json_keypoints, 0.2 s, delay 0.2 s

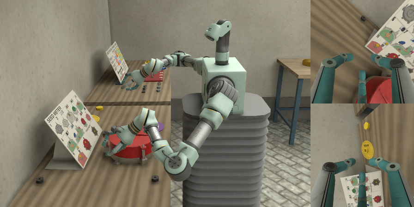R 556 -354 235, 79 -21 -58, -35 61 -71, 38, tips 0 -27 147, 23 14 146, -23 13 146. L 555 228 122, 75 2 -66, 61 -39 69, 48, tips 0 32 146, 28 -16 147, -27 -16 146. Base. Camera 255 1487 844, 6 -93 -37, -100 -5 -3
{"right": {"points": [461.7, -328.6, 304.3, 566.5, -371.9, 255.7, 546.4, -336.6, 214.9], "thumb": [0.0, -27.2, 146.8], "index": [23.0, 13.8, 146.3], "middle": [-22.9, 13.4, 146.5]}, "left": {"points": [464.6, 225.3, 200.4, 575.9, 214.9, 145.2, 534.5, 241.2, 98.4], "thumb": [0.0, 31.8, 146.5], "index": [27.9, -15.8, 146.8], "middle": [-27.4, -15.9, 146.3]}, "base": [0.0, 0.0, 0.000]}

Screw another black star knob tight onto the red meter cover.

{"right": {"points": [461.5, -328.2, 304.4, 566.3, -371.6, 255.7, 546.2, -336.4, 215.0], "thumb": [0.0, -26.8, 146.0], "index": [23.0, 14.0, 146.2], "middle": [-22.9, 13.3, 146.3]}, "left": {"points": [416.4, 267.2, 197.5, 515.4, 268.8, 121.8, 462.7, 286.4, 83.4], "thumb": [0.0, 31.2, 145.8], "index": [28.0, -15.9, 146.9], "middle": [-27.4, -15.4, 146.3]}, "base": [0.0, -0.1, 0.000]}
